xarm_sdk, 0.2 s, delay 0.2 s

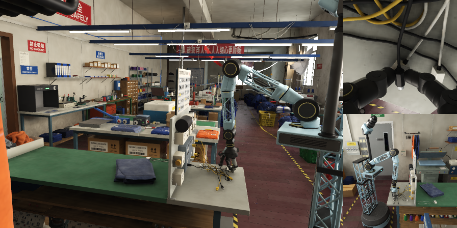R 497 -65 36, -6 -17 -98, 75 -66 7, 10, tips 0 -18 175, 30 94 176, 0 15 177, -30 95 176. Base. Camera 7 1655 702, 50 -85 -15, -86 -51 3
arm.set_servo_cartesian([497.0, -64.6, 36.1, 175.8, 9.6, 47.9])
arm.set_gripper_position(54)
arm.move_thumb(0.0, -17.9, 175.2)
arm.move_index(30.3, 94.3, 176.2)
arm.move_middle(0.0, 15.1, 176.9)
arm.move_ring(-30.3, 95.2, 176.3)
base.move(0.0, 0.0, 0.0)

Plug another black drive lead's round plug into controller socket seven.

arm.set_servo_cartesian([498.6, -63.4, 32.6, 176.1, 9.2, 54.3])
arm.set_gripper_position(64)
arm.move_thumb(0.0, -18.7, 175.0)
arm.move_index(30.3, 94.4, 176.2)
arm.move_middle(0.0, 15.6, 177.4)
arm.move_ring(-30.3, 95.1, 176.4)
base.move(0.1, 0.0, 0.0)
